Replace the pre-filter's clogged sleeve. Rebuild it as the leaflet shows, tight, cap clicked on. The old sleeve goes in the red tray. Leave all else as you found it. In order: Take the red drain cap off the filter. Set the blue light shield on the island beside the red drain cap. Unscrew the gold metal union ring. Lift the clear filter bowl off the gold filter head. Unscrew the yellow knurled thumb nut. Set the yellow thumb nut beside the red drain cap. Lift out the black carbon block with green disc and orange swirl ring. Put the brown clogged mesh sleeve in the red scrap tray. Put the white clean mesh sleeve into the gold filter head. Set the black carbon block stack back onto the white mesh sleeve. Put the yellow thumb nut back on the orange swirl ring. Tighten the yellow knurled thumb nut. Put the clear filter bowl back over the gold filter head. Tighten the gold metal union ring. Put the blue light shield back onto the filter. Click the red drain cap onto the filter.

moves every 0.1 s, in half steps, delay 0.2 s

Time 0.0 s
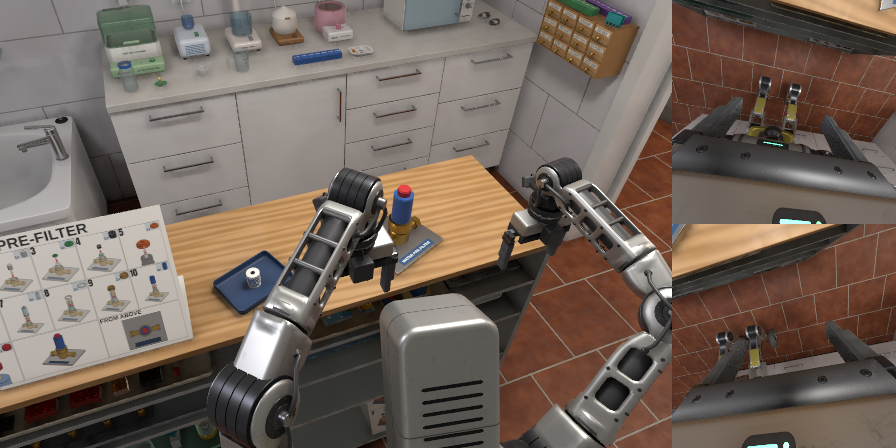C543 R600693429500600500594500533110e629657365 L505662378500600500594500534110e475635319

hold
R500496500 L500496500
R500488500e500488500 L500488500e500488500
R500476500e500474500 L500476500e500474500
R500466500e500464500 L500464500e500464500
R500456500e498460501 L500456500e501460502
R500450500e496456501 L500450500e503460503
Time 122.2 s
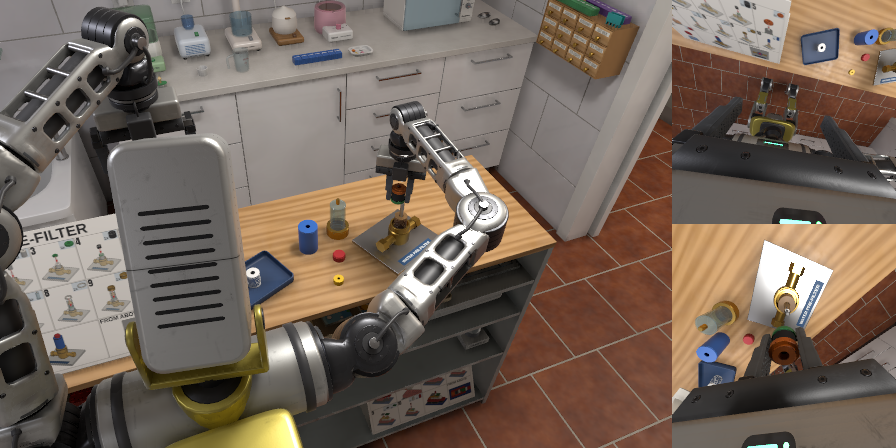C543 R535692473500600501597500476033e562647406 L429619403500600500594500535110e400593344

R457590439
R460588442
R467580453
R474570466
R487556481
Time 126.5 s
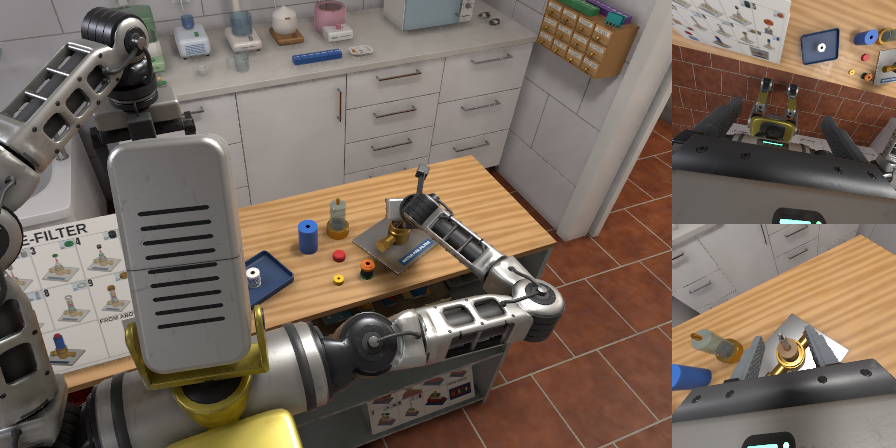C543 R540702481495561579600500507057e581668377 L429619403500600500594500535110e400593344

R500534500
R499544498
R499542498
R500528500
R500512500
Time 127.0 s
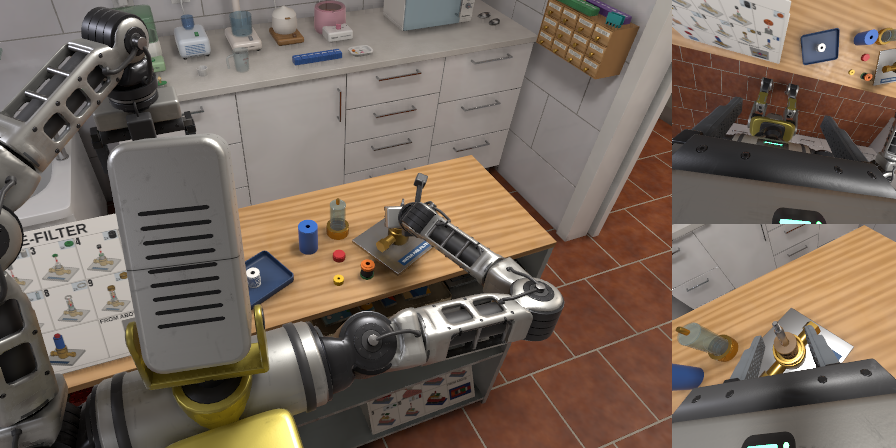C543 R540709481495561579600500507057e581668377 L429619403500600500594500535110e400593344

hold
hold
R500500500500500500470
hold
hold
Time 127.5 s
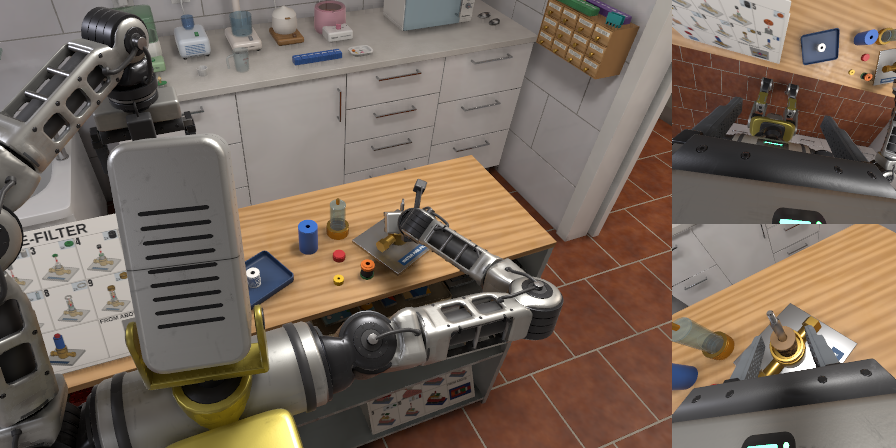C543 R540712481495561579600500507055e581667377 L429619403500600500594500535110e400593344

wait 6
R500498500
R500494500
R500480500
R500466500
R500448500
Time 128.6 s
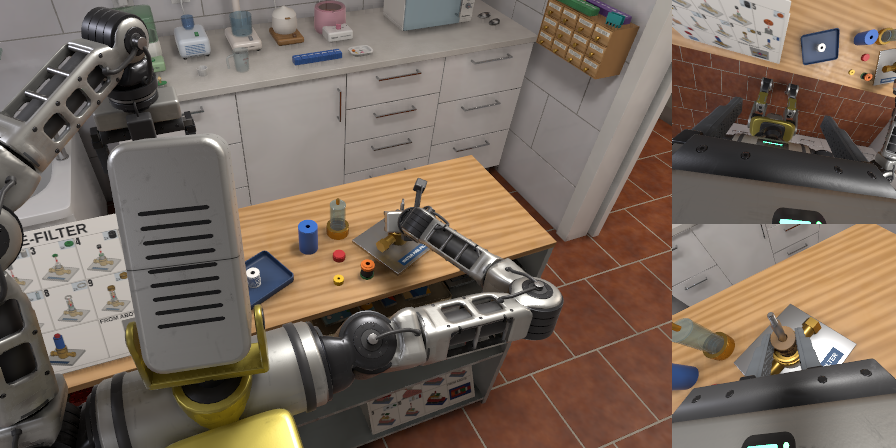C543 R540711481495561579600500507031e581667377 L429619403500600500594500535110e400593344

R500434500
R500428500
R500430500
R496434501
R492442500500498500500
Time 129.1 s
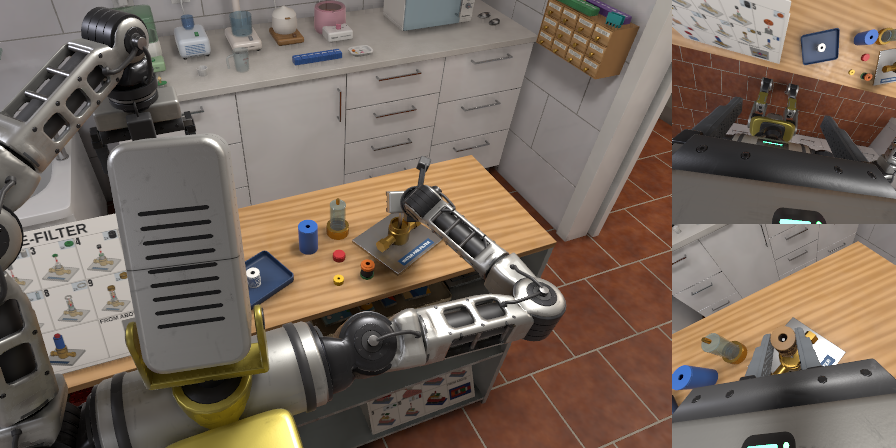C543 R540694481495561579600500507031e581667377 L429619403500600500594500535110e400593344

R470460498500492500500
R443482495500486500500
R415500492500478500500
R395514489500472500500
R389522486500472500500
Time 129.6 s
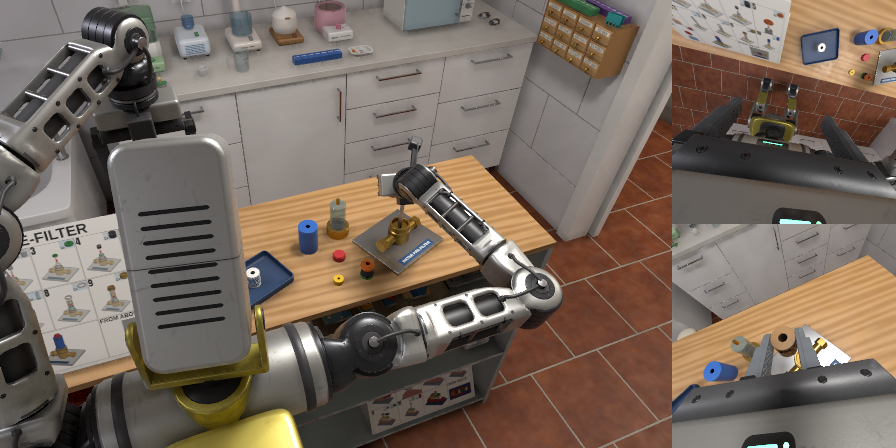C543 R531684480488562578599500515031e580665380 L429619403500600500594500535110e400593344

R387524487500472500500
R387524487500470500500e473474545
R389524486500470500500e468470550
R389522486501472502500e464468551
R389526486500472500500e459478555
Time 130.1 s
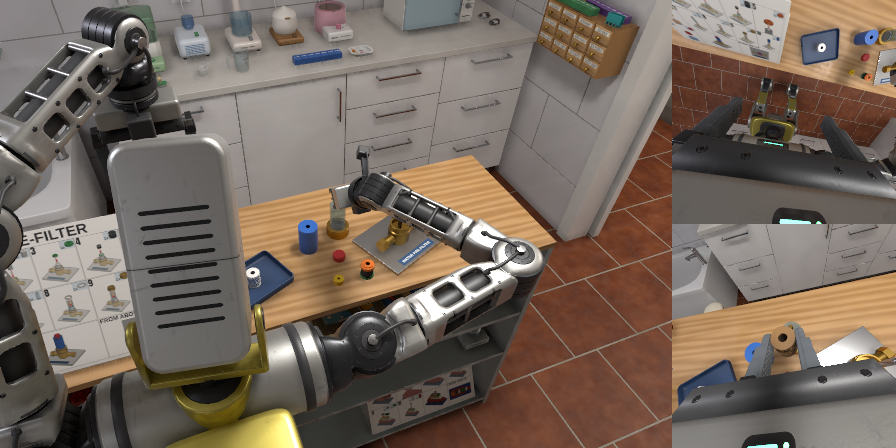C543 R500690478468562572591500541031e575659392 L429619403500600500594500535110e400593344

R389524486500470500500e449480557
R389524486500470500500e443478557
R391522486500472500500
R391522486500472500500
R389524486501470502500
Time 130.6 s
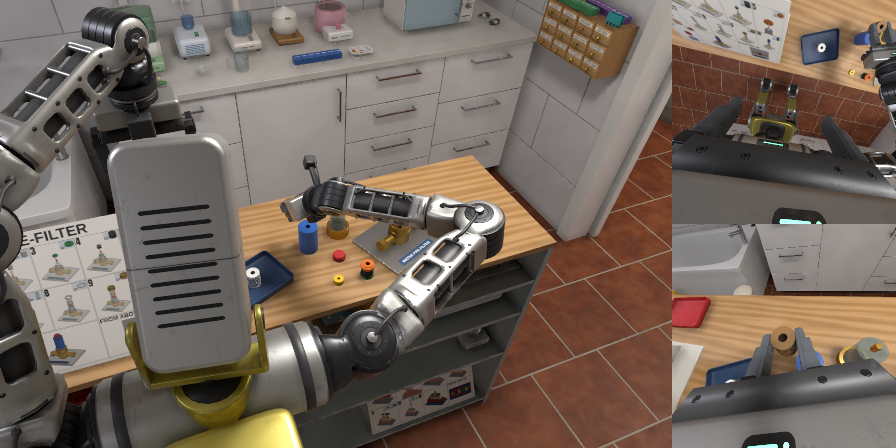C543 R469697474450562560576499564031e562652408 L429619403500600500594500535110e400593344

R389524486501470502500
R391522486500472500500e414494544
R390522484500472500500e410488536
R391522486500472500500e407496531
R391524488500472500500e405504525
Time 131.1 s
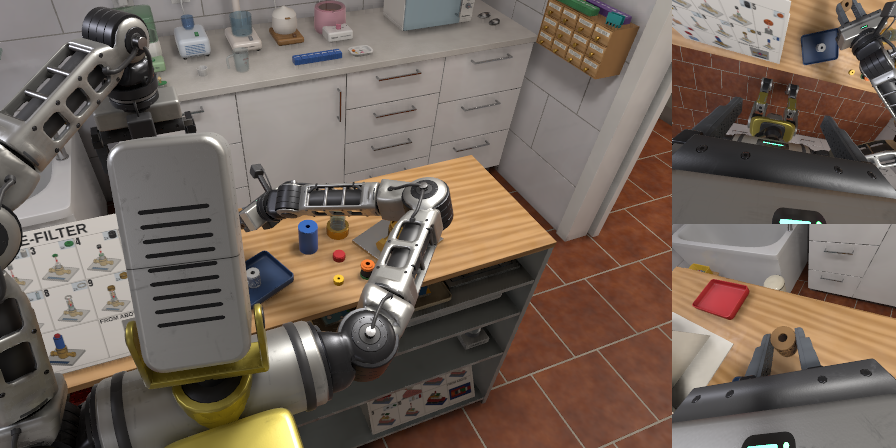C543 R437703471435562544556500583031e541650422 L429619403500600500594500535110e400593343

R395522487500472500500
R404520489500474500500
R419516491501478502500
R434514493501482502500
R440512493500484500500
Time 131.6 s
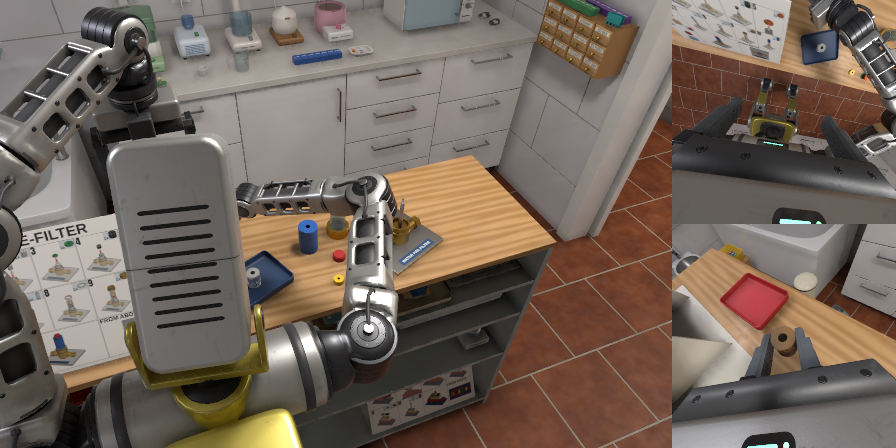C543 R409709468426562525532500595031e516653429 L429619403500600500594500535110e400593344

R442512493502486499500
R440514491502486499500
R440514493500484500500
R438514494500484500500
R440514493502484499500
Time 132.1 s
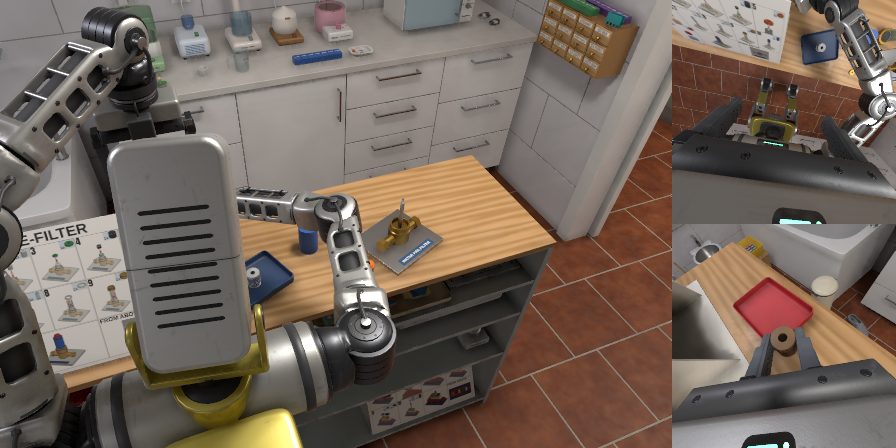C543 R391713466423562514518500598031e500666429 L429619403500600500594500535110e400593344

R445520494502486499500
R455528495501488502500
R472536497
R490538501500498500500
R499528502
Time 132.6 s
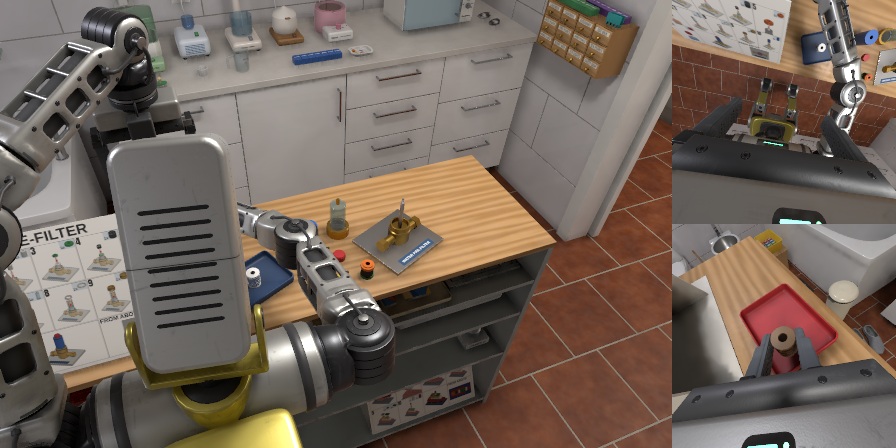C543 R377719465421561503504501600031e480676422 L429619403500600500594500535110e400593344

R502518499
R500506500
R501502502
hold
hold
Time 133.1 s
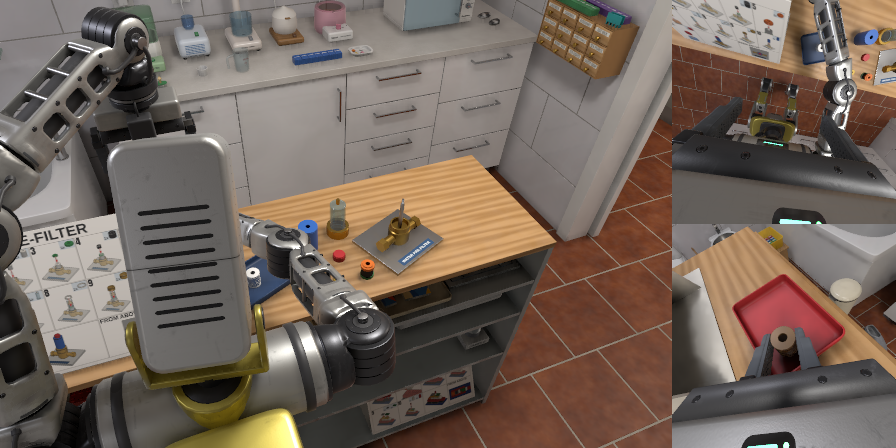C543 R376725465421561503504500600031e476679419 L429619403500600500594500535110e400593344

R500500500500500500510
R500500500500500500504
R500500500500500500507
hold
hold
hold
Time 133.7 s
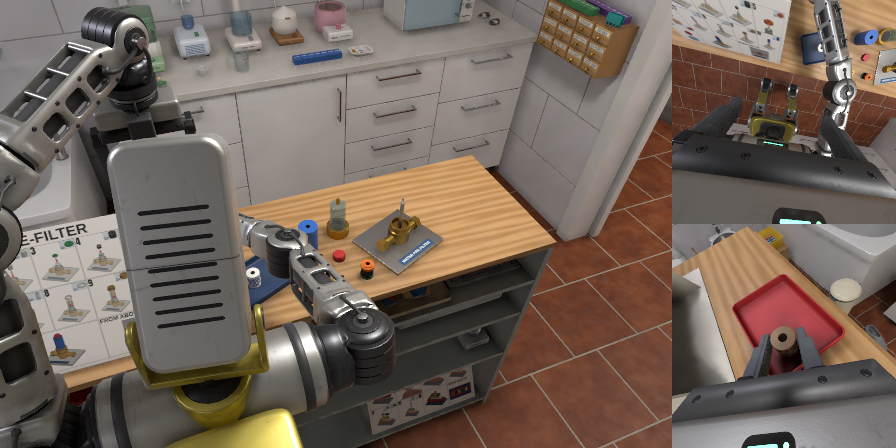C543 R376725465421561503504500600045e476679419 L429619403500600500594500535110e400593344

R506496500
R518486499e535486522
R531476500
R543468499
R549466499499502498512
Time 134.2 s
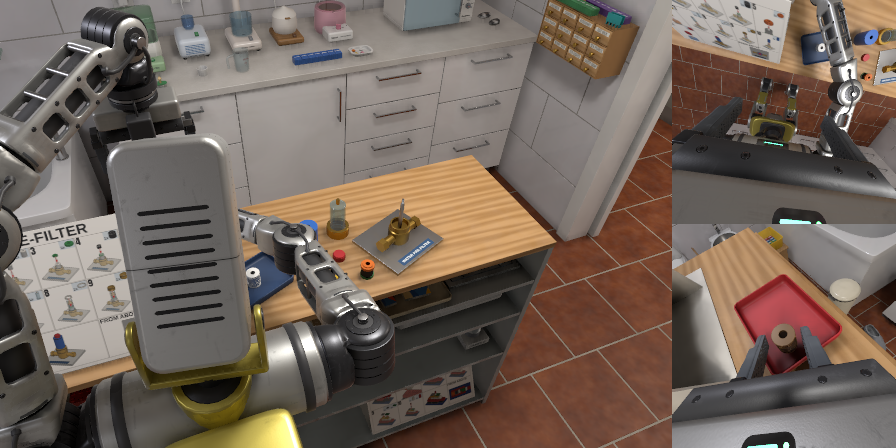C543 R379723465421562503504500600046e479678421 L429619403500600500594500535110e400593344

R553470498499506498500
R561476496501510496500
R575478492500514492500e583440517
R584480490497520488500
R588482487496522486500
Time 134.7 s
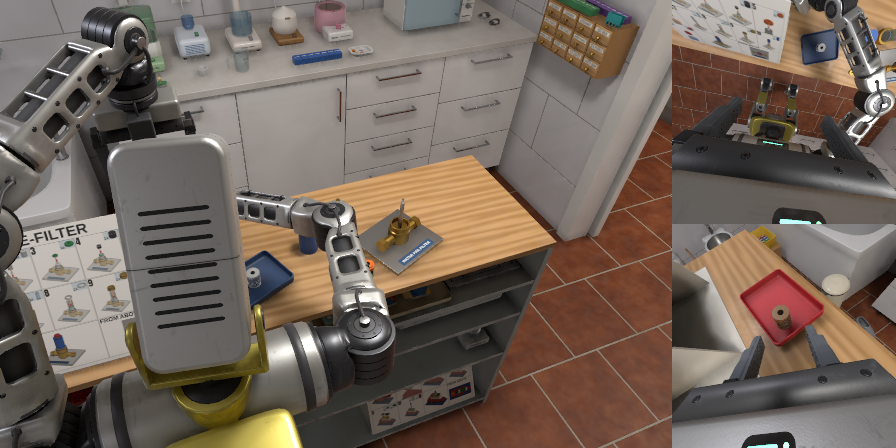C543 R394715464423564508510500599058e499670429 L429619403500600500594500535110e400593344

R584486482495524481500
R583490478493528475500
R582494474489532468500e523424484
R579498471483534461500e506430482
R579500469480536458500
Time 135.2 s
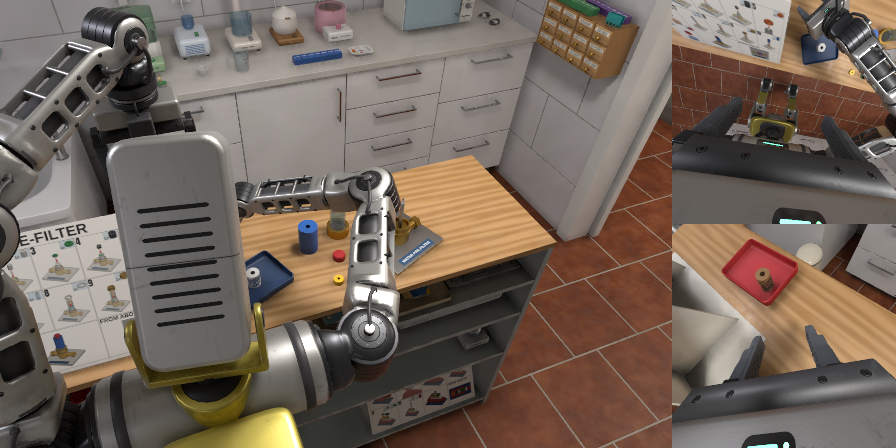C543 R418711458439577522534500594058e517649428 L429619403500600500594500535110e400592343

R578502465476536459500
R577504463472536458500
R577502463470536458500
R571506464472534464500
R560516467473530470500
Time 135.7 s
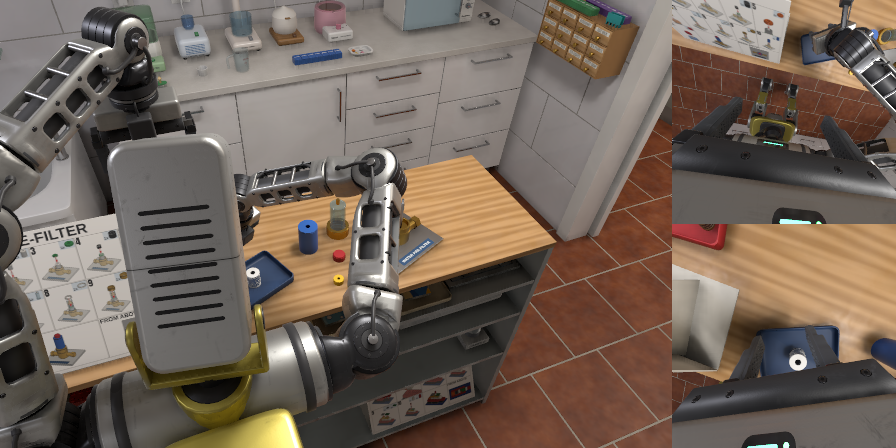C543 R440711449479596516564501577058e518636424 L430619403500600500594500535110e400593344

R541524476478520479500e492504502
R522532488487510491500e493508504
R507526496
R501512498499500498500
hold
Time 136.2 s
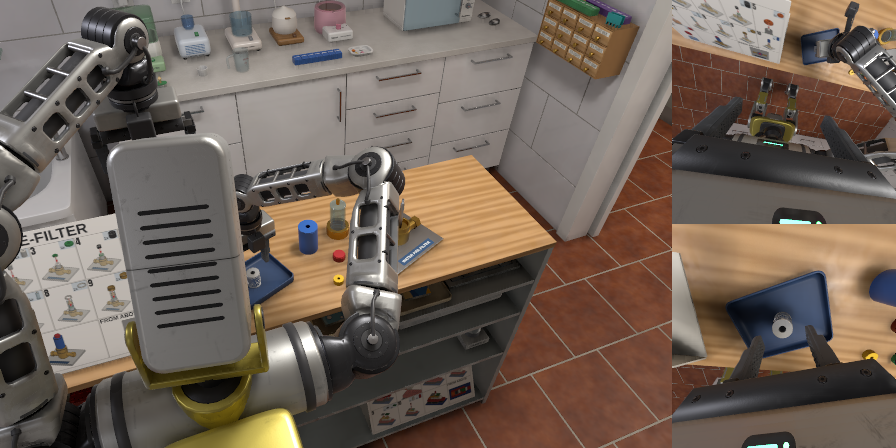C543 R452717443499600500578500563058e517635424 L429619403500600500594500535110e400593344

hold
hold
hold
R496512501
R494526502
R496532501
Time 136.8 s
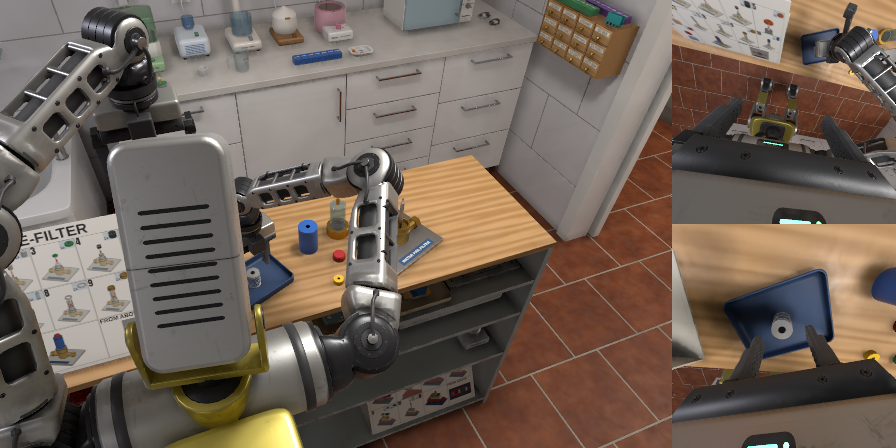C543 R452718443500600500578500563058e516636425 L429619403500600500594500535110e400593343

R500530500
R500520500
R500510500
R500504500
hold
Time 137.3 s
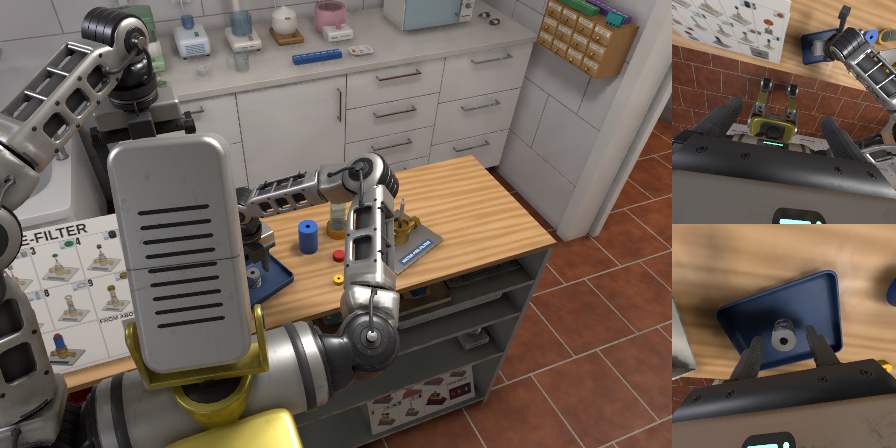C543 R451725443500600500578500563058e514640426 L429619403500600500594500535110e400593343

R500500500500500500469
hold
hold
hold
hold
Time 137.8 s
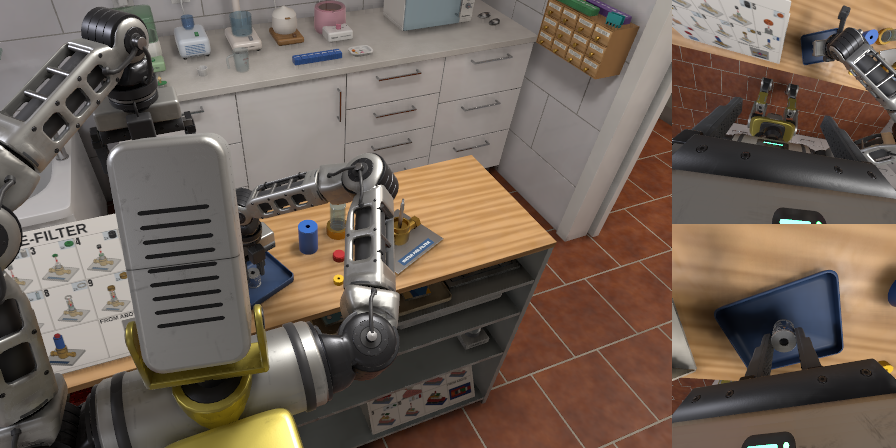C543 R451725443500600500578500563031e514640426 L429619403500600500594500535110e400593343

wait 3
R500498500
hold
R500494500
R500484500
R502470501
R509454504500504500500
R521444509500508500500e527472486
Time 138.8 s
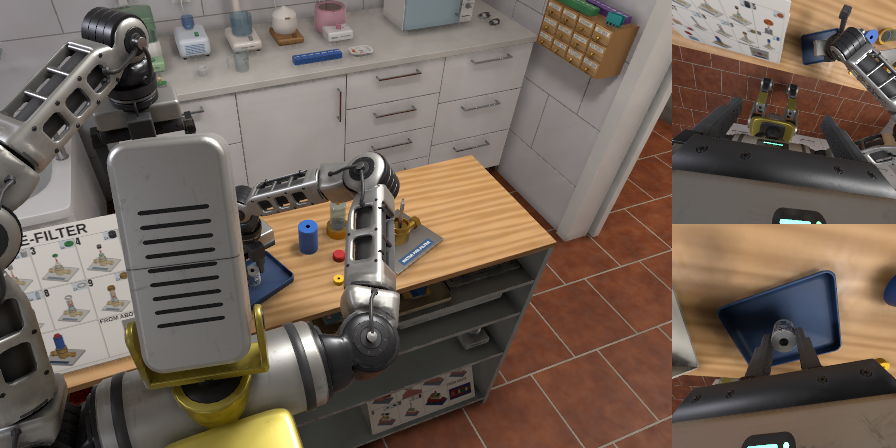C543 R451722443500600500578500563031e515639426 L429619403500600500594500535110e400593344

R547446521500514500500e547474483
R573452532498520501500e566482482
R589458538498526501500e578500483
R594464541500528500500e580514483
R596466541501528498500e574508476
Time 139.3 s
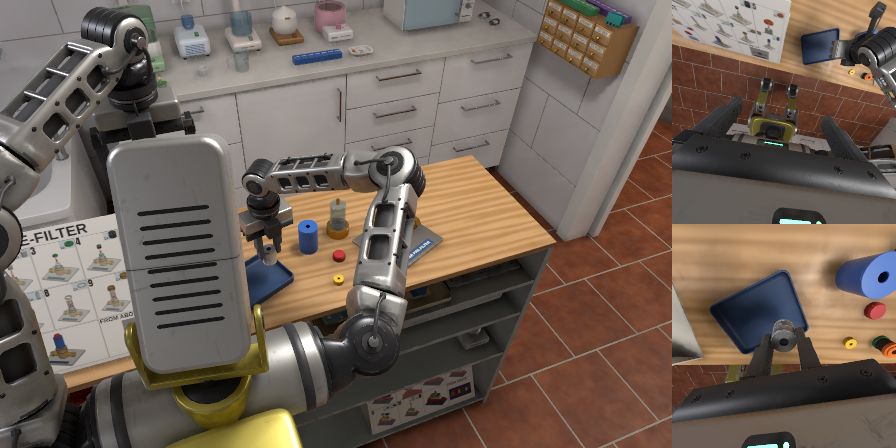C543 R464708448499600500585501552031e526633422 L429619403500600500594500535110e400593344

R596466542499528498500
R596466542500530500500
R596468542500530500500e556520477
R596466542499528498500
R596466541499528498500
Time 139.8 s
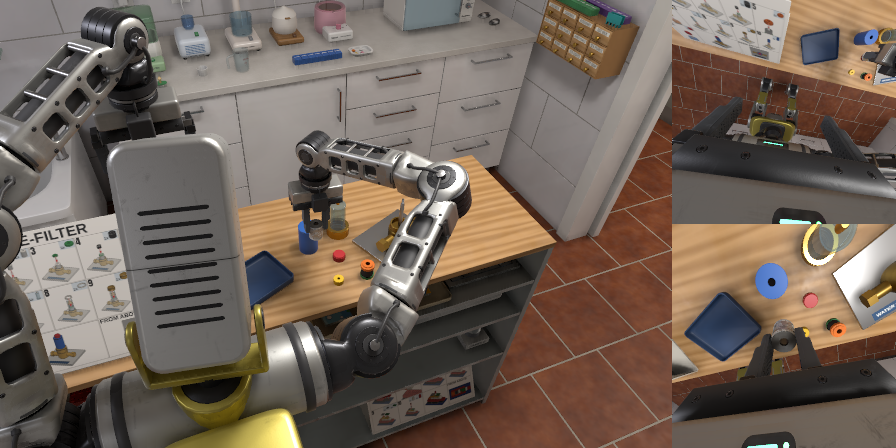C543 R491699459499600500596501526031e546636415 L429619403500600500594500535110e400593344

R594466541501528498500
R596466542502528499500
R596466542500530500500
R594468541499528498500e505496495
R585474537499524498500e498492499
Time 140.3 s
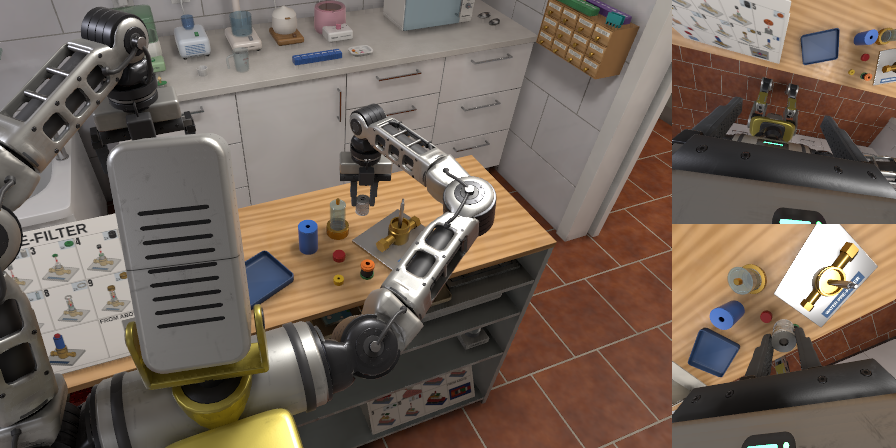C543 R518689470499600500600501499031e556640410 L429619403500600500594500535110e400593344

R573482532502522499500e497496503
R554494525502518499500e497500503
R538506519499512498500
R522516513499506498500
R512520505
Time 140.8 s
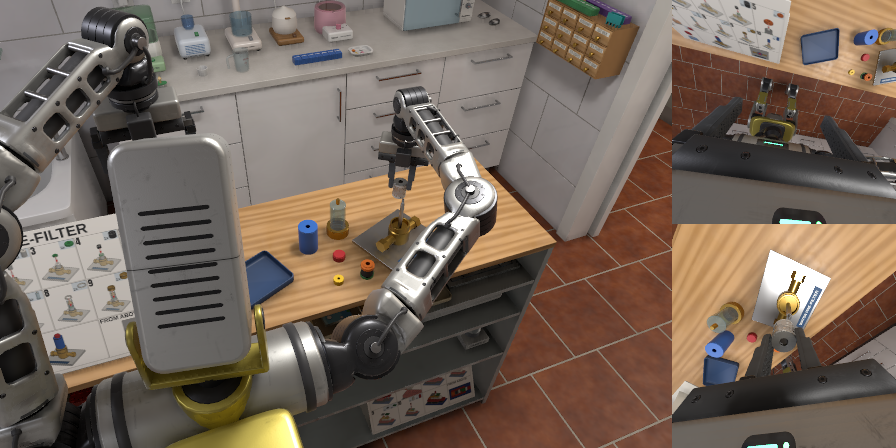C543 R538684478499600500598501478031e556639409 L430619403500600500594500535110e400593344

R504514501502502499500
hold
R500500500
R500500500
hold
hold
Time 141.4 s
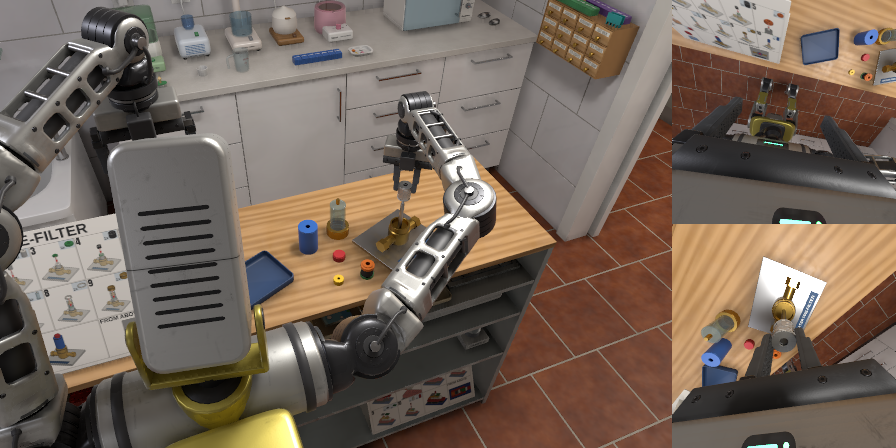C543 R540688479500600500597500476031e556641409 L429619403500600500594500535110e400593344

R498508501
R498518501
R500528500
R500534500
R500540500
R500546500
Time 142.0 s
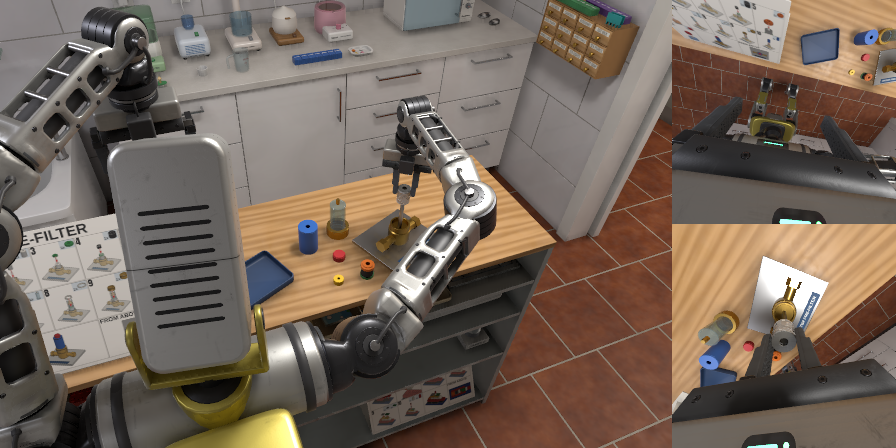C543 R540691480500600500597500476031e557642409 L429619403500600500594500535110e400593344

R500550500
R500552500
R500548500
R500540500
R500530500
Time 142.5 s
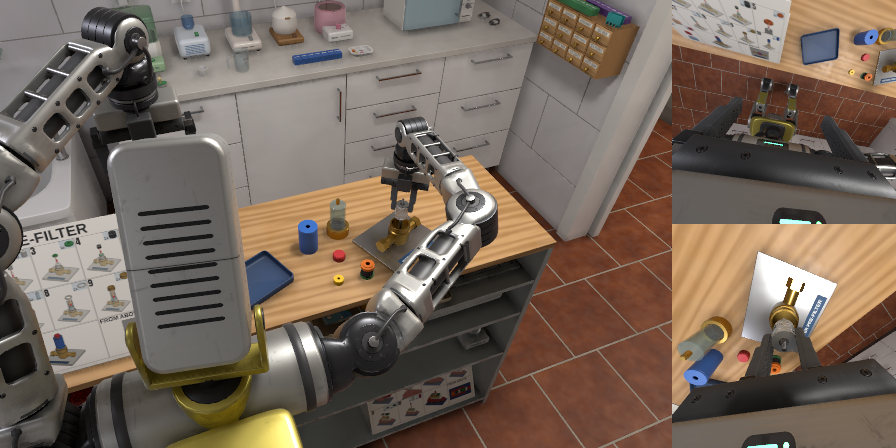C543 R540704479500600500597500476031e559647410 L429619403500600500594500535110e400593344

R500522500
R500514500
R500508500
R500504500
hold
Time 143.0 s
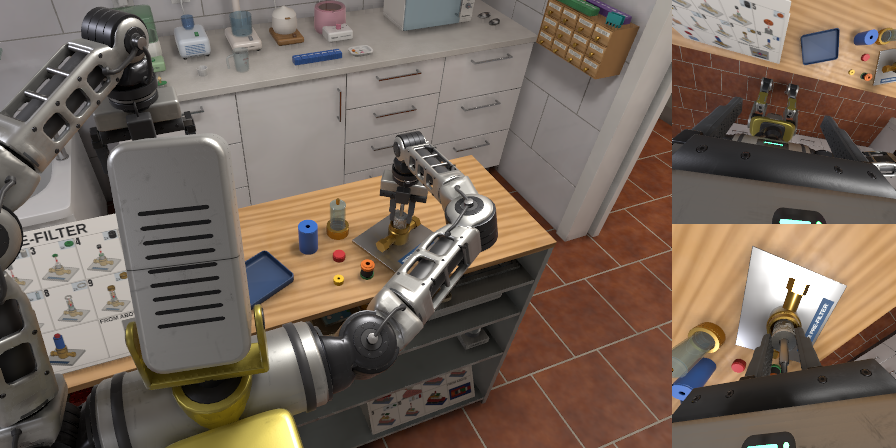C543 R540712479500600500597500476031e559650410 L429619403500600500594500535110e400593344

R500504500498500501500
hold
hold
R500500500500500500500
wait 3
R500500500500500500527
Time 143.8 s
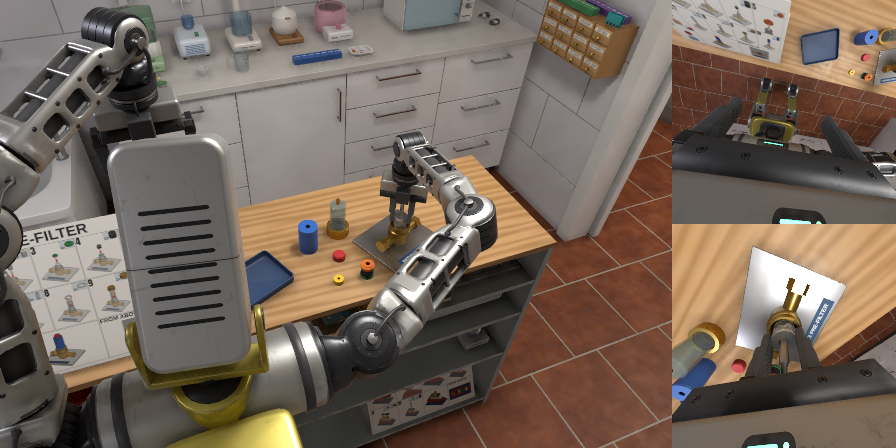C543 R540712479500600500597500476031e559650410 L429619403500600500594500535110e400593344

hold
hold
hold
R500494500
R500482500
R497468495e505502497
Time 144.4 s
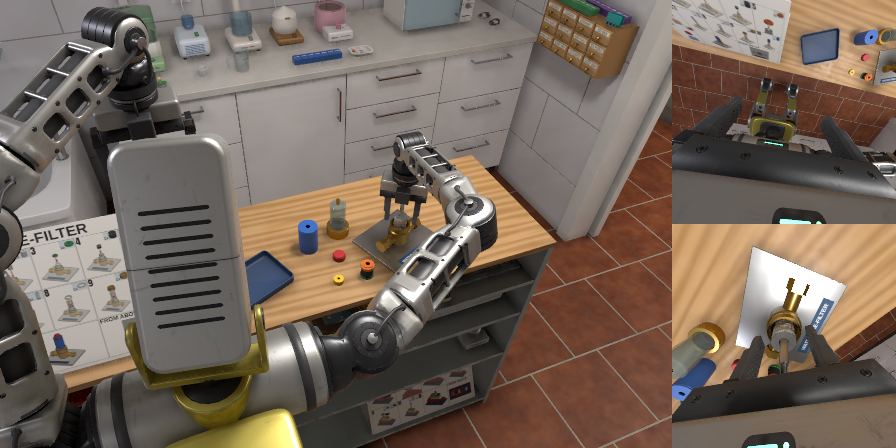C543 R540712479500600500597500476058e559650410 L429619403500600500594500535110e400593344

R487462483
R476472463498500501503
R454492438
R440514417
R436526409500498500500
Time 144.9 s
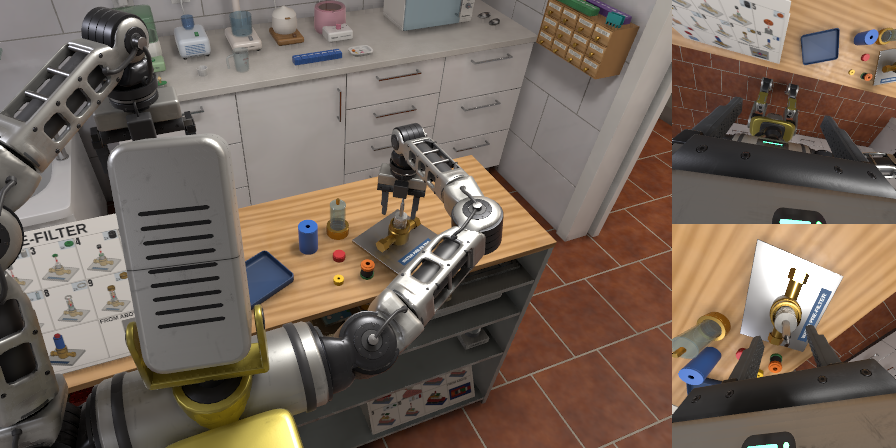C543 R537705475500600500597500476061e562650407 L429619403500600500594500535110e400593344

R441534419
R454538436
R468538457
R483538476
R493530489e500500500
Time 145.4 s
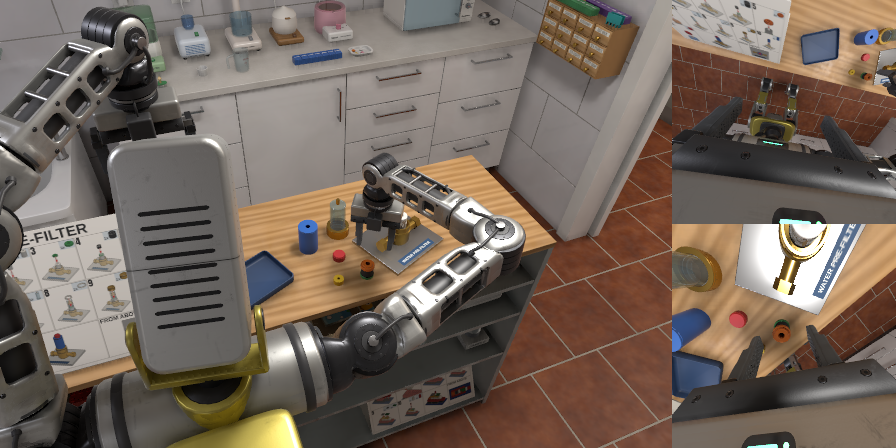C543 R521712454500600500597500477061e569654400 L429619403500600500594500535110e400593344

R497516497
hold
hold
hold
hold
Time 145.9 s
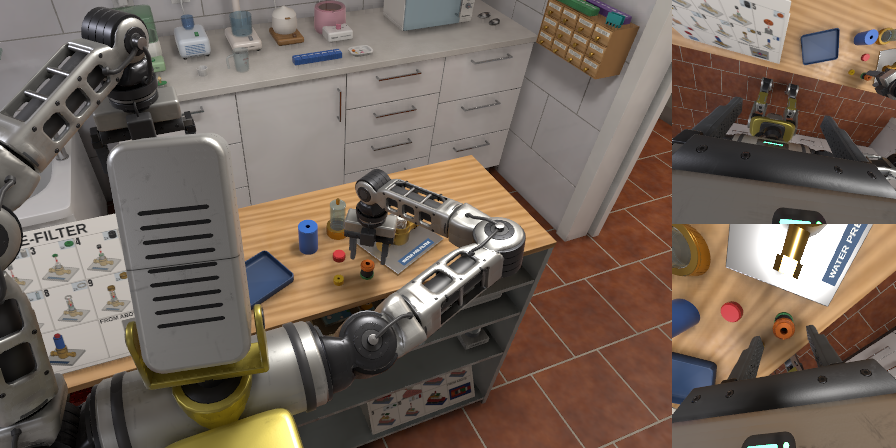C543 R519718451500600500597500477061e569655400 L429619403500600500594500535110e400593344

R501512502
R501526502
R502544499
R500552500
R500546500
R500534500
